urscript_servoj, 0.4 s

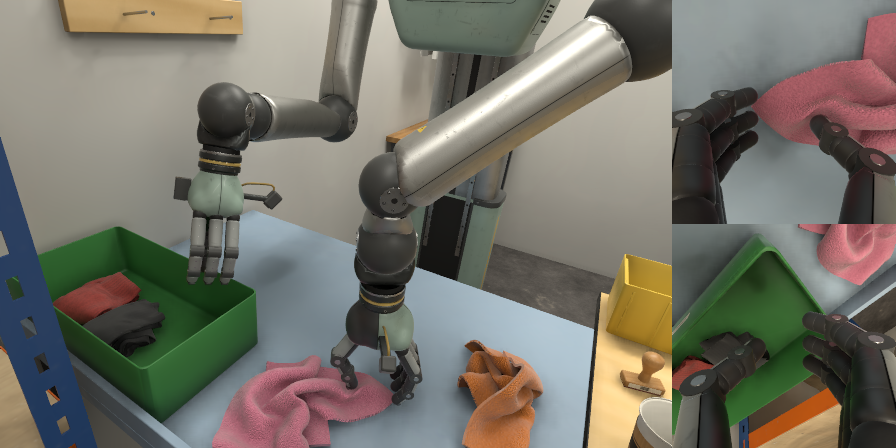R joints 10 -2 -3 96 -19 -89 -33, 580 -166 165, 29 5 -95, 55 81 21, 34, tips 0 -26 145, 23 25 146, 0 25 147, -23 25 147. L joints 69 11 -119 66 -54 -7 -92, 508 96 34, -2 3 -100, 50 -87 -3, 47, tips 0 33 145, 23 -32 146, 0 -32 146, -23 -32 147. Torso joints 940. Base. Camera 922 271 506, -76 -47 -44, -55 83 5
servoj([0.1706, -0.0397, -0.0471, 1.6832, -0.3332, -1.5490, -0.5681]) # right
rq_move(187) # right
set_thumb([0.000, -0.026, 0.145]) # right
set_index([0.023, 0.025, 0.146]) # right
set_middle([0.000, 0.025, 0.147]) # right
set_ring([-0.023, 0.025, 0.147]) # right
servoj([1.2113, 0.1923, -2.0702, 1.1529, -0.9489, -0.1136, -1.6045]) # left
rq_move(159) # left
set_thumb([0.000, 0.033, 0.145]) # left
set_index([0.023, -0.032, 0.146]) # left
set_middle([0.000, -0.032, 0.146]) # left
set_ring([-0.023, -0.032, 0.147]) # left
set_torso([0.940])
set_base([0.000, 0.000, 0.0000])

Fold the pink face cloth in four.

set_middle([0.000, 0.024, 0.147]) # right
set_ring([-0.023, 0.024, 0.147]) # right
servoj([1.1880, 0.1737, -2.0797, 1.1081, -0.9292, -0.1085, -1.6206]) # left
set_thumb([0.000, 0.034, 0.145]) # left
set_ring([-0.023, -0.032, 0.146]) # left
